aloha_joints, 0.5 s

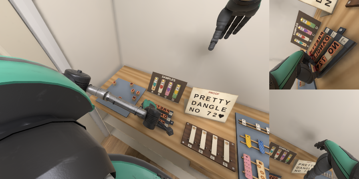R joints 110 11 -85 77 -109 86 -115, 552 52 1225, 0 0 -100, 100 0 0, 96, tips 15 -12 123, 21 106 124, 4 106 125, -13 107 122, -28 104 102. L joints 47 49 -88 123 7 -99 75, 355 199 843, -5 45 -89, -99 -11 1, 9, tips 14 -30 124, 15 -62 125, 7 -45 63, -10 -43 56, -22 -41 51. Torso joints 333. Base. Head 37 46. Camera 83 48 1389, 52 42 -74, 60 -80 -3
[0.819, 0.854, -1.544, 2.149, 0.119, -1.734, 1.313, 0.09, 0.014, -0.030, 0.124, 0.015, -0.062, 0.125, 0.007, -0.045, 0.063, -0.010, -0.043, 0.056, -0.022, -0.041, 0.051, 1.923, 0.195, -1.490, 1.338, -1.895, 1.507, -2.002, 1.00, 0.015, -0.012, 0.123, 0.021, 0.106, 0.124, 0.004, 0.106, 0.125, -0.013, 0.107, 0.122, -0.028, 0.104, 0.102, 0.333, 0.000, 0.000, 0.000, 0.649, 0.801]

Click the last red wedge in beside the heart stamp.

[0.804, 0.843, -1.551, 2.107, 0.109, -1.701, 1.318, 0.00, 0.020, -0.068, 0.105, 0.024, -0.023, 0.104, 0.006, -0.045, 0.063, -0.010, -0.044, 0.055, -0.021, -0.041, 0.051, 1.921, 0.187, -1.492, 1.321, -1.895, 1.503, -2.011, 1.00, 0.015, -0.012, 0.123, 0.021, 0.106, 0.124, 0.004, 0.106, 0.125, -0.013, 0.107, 0.122, -0.028, 0.104, 0.102, 0.333, 0.000, 0.000, 0.000, 0.649, 0.800]
